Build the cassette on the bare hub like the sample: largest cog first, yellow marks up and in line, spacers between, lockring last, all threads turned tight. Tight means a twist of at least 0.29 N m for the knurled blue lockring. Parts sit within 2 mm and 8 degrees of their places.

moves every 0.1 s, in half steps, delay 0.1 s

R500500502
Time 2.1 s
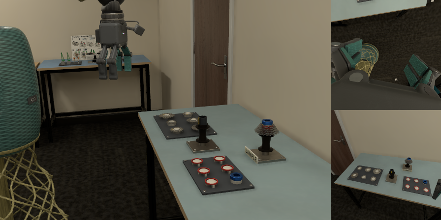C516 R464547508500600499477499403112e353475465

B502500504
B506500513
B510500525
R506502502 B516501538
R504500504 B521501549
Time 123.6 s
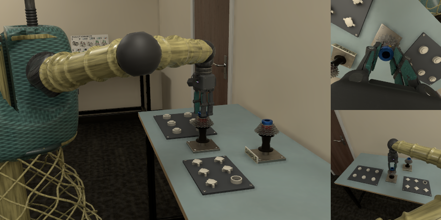C516 R536600592500600500455500589035e482530485

hold
R498496500
hold
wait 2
R500500502
R500504504
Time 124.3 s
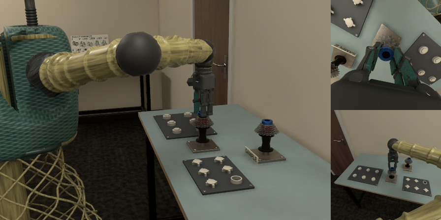C516 R536600592500600500455500589035e482530485

R500508504
R500510502
R500498500
hold
hold
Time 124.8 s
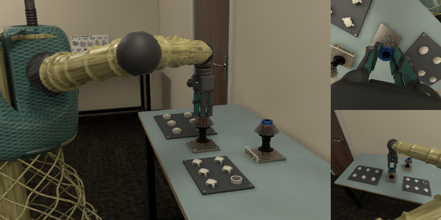C516 R536601593500600500455500589035e483530485

hold
hold
hold
R500498500500542500500
R500500500500584500500
R500498500498600500500e500494502
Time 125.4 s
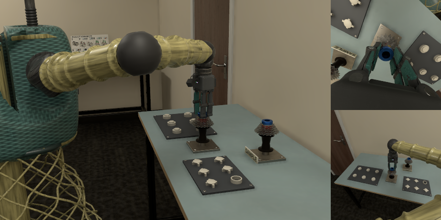C516 R536601593500600500467500594035e482530485

R500498500498600500500
R500500502500600500500
R500500502500600500500
R500498502500600500500e500496502
R502496502500600500500
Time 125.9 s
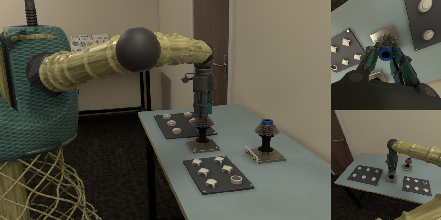C516 R536601592500600500557500582035e482527486

R502496502500600500500
R502496502500600500500e500492502
R502496504500602500500
R502496504500600500500
R504496504500602500500e500494502
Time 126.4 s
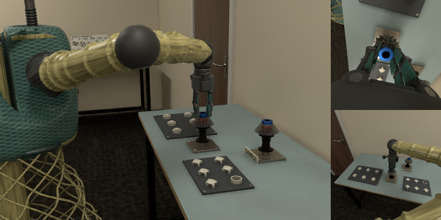C516 R536601592500600500600500502035e482526486

R504496504500602500500
R504496504500600500500
R504496504500600500500
R504496504500600498500e498492500
R504496502500600498500
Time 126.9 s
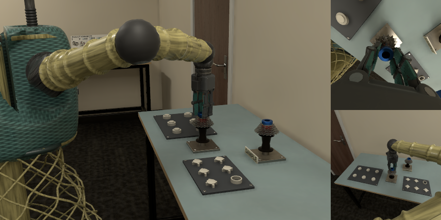C516 R536601592499600499559500419035e482522487

R504496502500600498500
R504496502500602500500e498490502
R504496504500602500500
R502496504500594500500
R502496504500558498500e498494502
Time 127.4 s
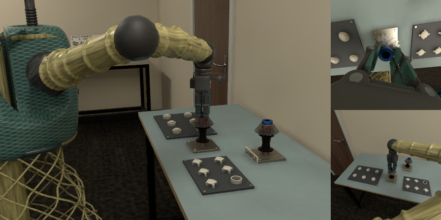C516 R536601592499600500469500405035e481520488

R502496502500520498500
hold
hold
R500500502500500500500
hold
hold
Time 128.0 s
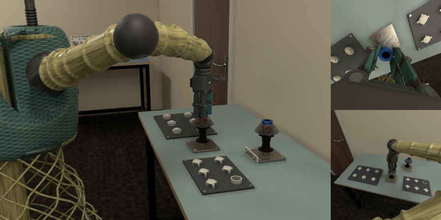C516 R536601592500600500445500417035e481519488

hold
R500500502500500500500
hold
hold
hold
R500500502500500500513
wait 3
R498498500500488500500
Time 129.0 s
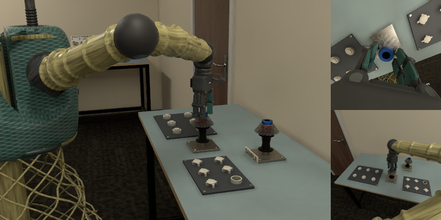C516 R536601593500600500444500417048e481519488

R500496502500452498500
R502496502500416498500e502508498
R500496502500402500500
R500498502500400500500e502514496
R500500502500400498500
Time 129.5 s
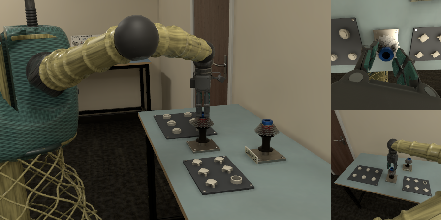C516 R536601593500600500494500400048e481520488

R500500500500398498500
R500498500500400500500e502512496
R498500502500400500500
R498502500500400498500
R500500500500400498500e500512496
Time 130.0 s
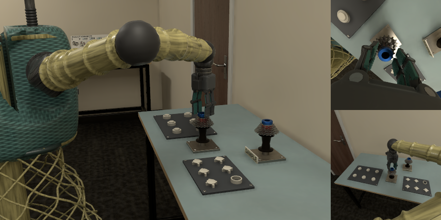C516 R536601593500600500578500437048e482524487

R500498502500400500500
R500500502500400500500
R498500502500400498500e500510496
R498500500500400498500
R498500500500398500500
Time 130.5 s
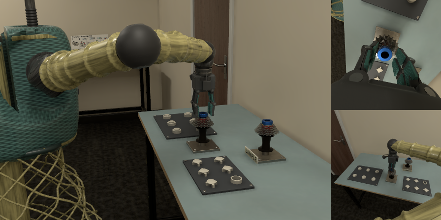C516 R536601593500600500596500527048e482526486

R500498502500400500500e502510498
R500498502500400498500
R500500500500400498500
R500500500500400500500e502510498
R498500502500400500500
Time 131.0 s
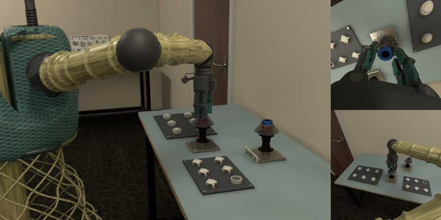C516 R536601593500600500534500594048e482528486

R498500502500400500500
R500498500500410498500
R500498500500446500500
R498500502500482500500
hold
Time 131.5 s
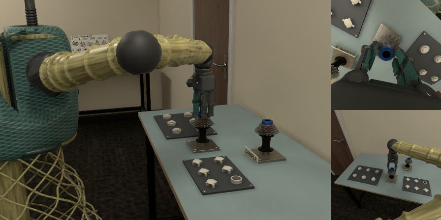C516 R536601593500600500456500590048e483529485

hold
R500498500500502500478
hold
hold
hold
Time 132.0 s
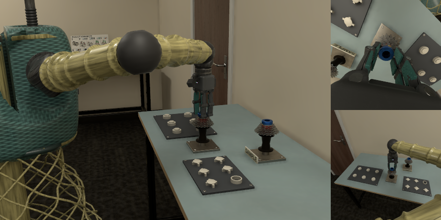C516 R536601593500600500455500589036e483529485

R500500500500510500500
R500500502500546500500e500504498
R500500502500582500500
R500500502500598500500
R500500502500602500500
